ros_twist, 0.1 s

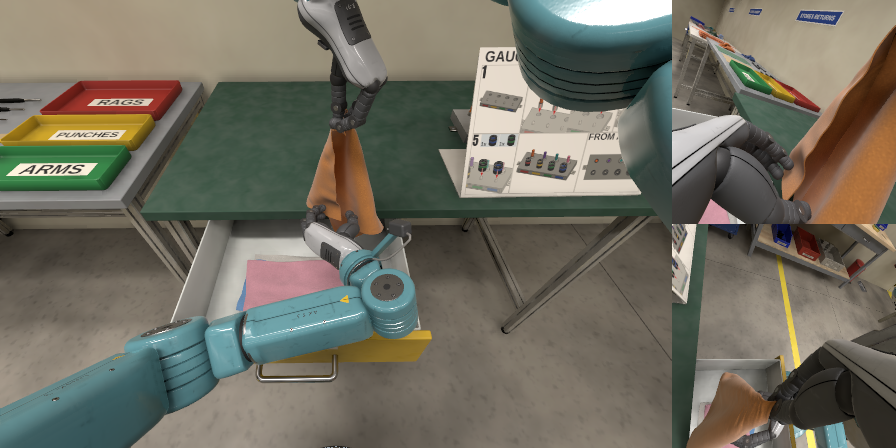R 535 -7 1109, 20 22 -96, -65 -70 -29, 0, tips 14 45 124, 22 52 126, 4 45 122. L 537 2 916, 93 -16 -33, -17 -99 0, 37, tips 15 -21 125, 21 -73 125, 4 -73 125. Base. Head 0 49. Camera 166 0 1311, 66 0 -75, 0 -100 0

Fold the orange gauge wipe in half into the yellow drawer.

right_twist: {linear: {x: 0.000, y: 0.000, z: 0.000}, angular: {x: 0.00, y: 0.00, z: 0.00}}
right_gripper: {position: 0.000}
right_thumb: {thumb_x: 0.000, thumb_y: 0.000, thumb_z: 0.000}
right_index: {index_x: 0.000, index_y: 0.000, index_z: 0.000}
right_middle: {middle_x: 0.000, middle_y: 0.000, middle_z: 0.000}
left_twist: {linear: {x: 0.004, y: 0.022, z: 0.003}, angular: {x: 0.00, y: 0.00, z: 0.00}}
left_gripper: {position: 0.047}
left_thumb: {thumb_x: 0.001, thumb_y: 0.055, thumb_z: 0.000}
left_index: {index_x: 0.000, index_y: -0.056, index_z: 0.000}
left_middle: {middle_x: 0.000, middle_y: -0.056, middle_z: 0.000}
cmd_vel: {linear: {x: 0.000, y: 0.000}, angular: {z: 0.00}}
head: {pan: 0.00, tilt: 0.00}
